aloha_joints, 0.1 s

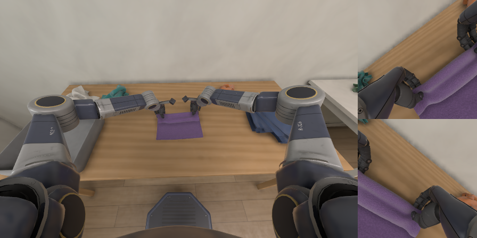R joints 23 86 -114 67 74 -41 51, 624 -93 842, -12 7 -99, 98 13 -11, 9, tips 17 35 123, 21 58 125, 4 59 124, -13 56 122, -28 57 109. L joints 27 82 -109 75 60 -50 67, 599 101 840, -11 -9 -99, -99 -2 11, 8, tips 16 -37 123, 21 -59 125, 4 -59 125, -13 -55 122, -28 -57 109. Torso joints 572. Base. Head 0 52. Camera 111 0 1427, 62 0 -79, 0 -100 0
[0.469, 1.437, -1.894, 1.307, 1.041, -0.867, 1.168, 0.08, 0.016, -0.037, 0.123, 0.021, -0.059, 0.125, 0.004, -0.059, 0.125, -0.013, -0.055, 0.122, -0.028, -0.057, 0.109, 0.393, 1.505, -1.986, 1.162, 1.295, -0.710, 0.895, 0.09, 0.017, 0.035, 0.123, 0.021, 0.058, 0.125, 0.004, 0.059, 0.124, -0.013, 0.056, 0.122, -0.028, 0.057, 0.109, 0.572, 0.000, 0.000, 0.000, -0.002, 0.902]

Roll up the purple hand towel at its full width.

[0.516, 1.445, -1.913, 1.431, 0.870, -0.872, 1.332, 0.00, 0.016, -0.050, 0.119, 0.021, -0.051, 0.123, 0.004, -0.056, 0.124, -0.013, -0.055, 0.121, -0.028, -0.056, 0.109, 0.447, 1.534, -2.016, 1.300, 1.093, -0.671, 1.112, 0.00, 0.017, 0.048, 0.119, 0.020, 0.051, 0.122, 0.005, 0.055, 0.123, -0.013, 0.055, 0.122, -0.028, 0.057, 0.109, 0.572, 0.000, 0.000, 0.000, 0.000, 0.902]
